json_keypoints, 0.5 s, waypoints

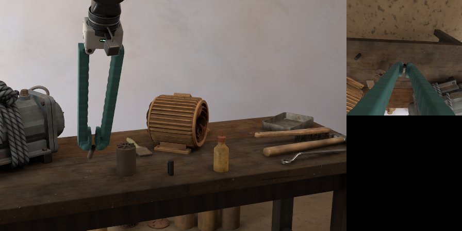R 560 894 130, 40 4 -91, 5 100 7, 7. Camera -549 1062 484, 92 -31 -26, -32 -95 -1
{"arm": {"points": [511.4, 888.7, 239.9, 559.2, 880.4, 129.3, 560.6, 907.3, 131.2]}}

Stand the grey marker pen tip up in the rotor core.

{"arm": {"points": [654.7, 803.4, 314.7, 631.4, 802.4, 196.5, 635.3, 822.2, 197.3]}}
